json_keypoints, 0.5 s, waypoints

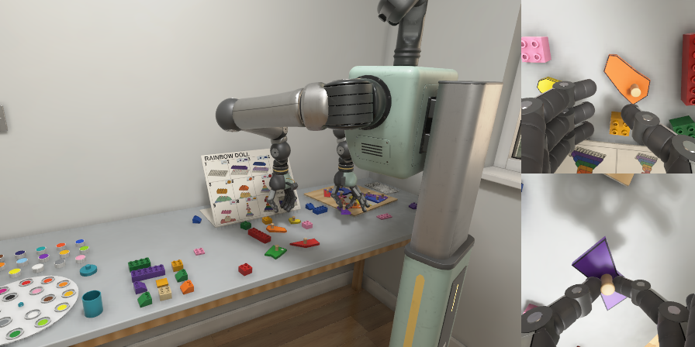R 314 -218 88, -7 -2 -100, -93 -37 7, 7, tips 0 -14 145, 23 89 140, 0 11 147, -23 83 143. L 460 11 93, -2 -6 -100, 26 96 -6, 24, tips 0 22 145, 23 -20 146, 0 -20 147, -23 -20 147. Base. Camera -341 912 608, 68 -67 -30, -69 -72 3
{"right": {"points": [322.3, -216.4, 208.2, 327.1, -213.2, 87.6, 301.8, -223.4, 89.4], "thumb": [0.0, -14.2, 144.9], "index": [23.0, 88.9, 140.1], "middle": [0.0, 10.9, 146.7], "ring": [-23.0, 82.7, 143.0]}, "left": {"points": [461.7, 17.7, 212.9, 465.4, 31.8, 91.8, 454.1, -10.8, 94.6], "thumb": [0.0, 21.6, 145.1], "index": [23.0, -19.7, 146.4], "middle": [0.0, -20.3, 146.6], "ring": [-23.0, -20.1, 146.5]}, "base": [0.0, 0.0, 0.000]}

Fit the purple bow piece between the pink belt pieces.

{"right": {"points": [387.9, -350.8, 207.3, 389.6, -350.5, 86.9, 369.7, -348.8, 88.3], "thumb": [0.0, -8.6, 143.1], "index": [23.0, 91.2, 138.3], "middle": [0.0, 2.1, 142.9], "ring": [-23.0, 81.6, 142.9]}, "left": {"points": [461.9, 18.1, 212.5, 465.5, 32.4, 91.4, 454.2, -10.6, 94.1], "thumb": [0.0, 21.2, 145.0], "index": [23.0, -19.8, 146.4], "middle": [0.0, -20.2, 146.7], "ring": [-23.0, -19.4, 146.5]}, "base": [-0.1, 0.1, 0.000]}
